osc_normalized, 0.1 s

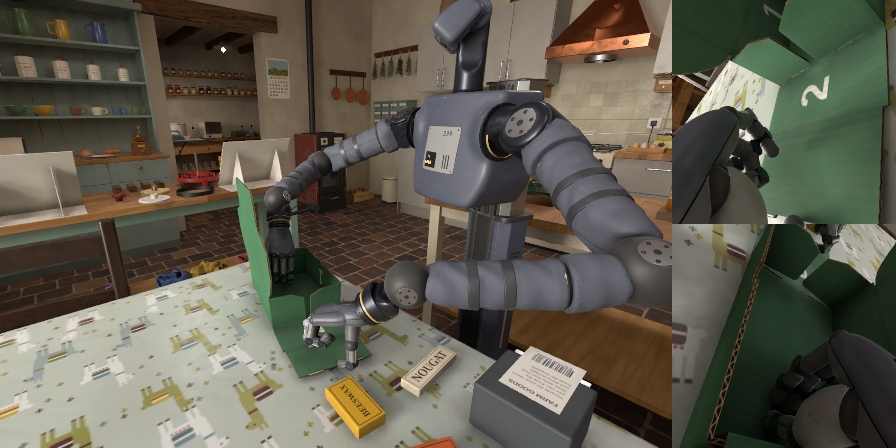R 514 -90 18, 1 1 -100, 20 98 1, 6, tips 16 37 125, 21 58 126, 4 58 126, -12 57 121, -28 60 109. L 528 237 11, 32 1 -95, -54 82 -17, 35, tips 14 -12 110, 15 -80 110, 6 -44 74, -10 -40 66, -21 -39 60. Base. Camera 699 728 433, -35 -88 -30, -93 38 -1

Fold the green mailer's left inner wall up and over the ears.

[0.000, 0.000, 0.000, 0.000, 0.000, 0.000, 0.39, 0.000, 0.000, 0.000, 0.001, -0.007, 0.002, 0.000, 0.000, 0.000, 0.000, 0.000, 0.000, 0.000, 0.000, 0.000, -0.001, -0.008, 0.046, 0.000, 0.000, 0.000, 0.29, 0.008, -0.005, -0.003, 0.000, 0.000, 0.000, 0.000, 0.000, 0.000, 0.000, 0.000, 0.000, 0.000, 0.000, 0.000, 0.000, 0.000, 0.000]
